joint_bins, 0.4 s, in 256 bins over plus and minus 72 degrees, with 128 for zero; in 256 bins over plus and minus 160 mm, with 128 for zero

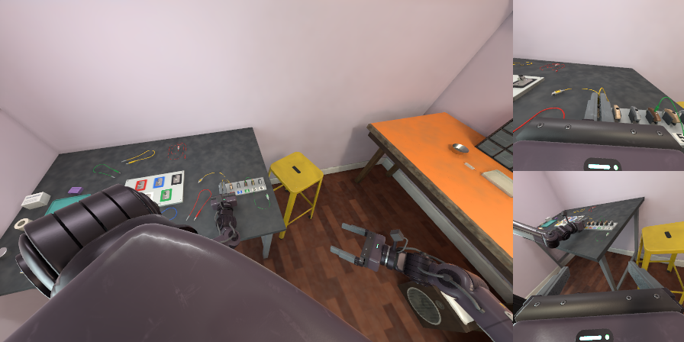R joints 37 55 -69 88 -36 36 -141, 439 -101 918, 3 92 -39, 97 -13 -22, 110. L joints -17 15 -18 76 63 1 -145, 415 437 836, 69 71 -12, 72 -70 0, 4. Torso joints 832. Base. Camera 115 39 1537, 52 34 -78, 55 -84 0

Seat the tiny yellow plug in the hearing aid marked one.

128 128 128 128 128 128 128 255 129 127 128 125 128 129 129 0 128 128 128 128
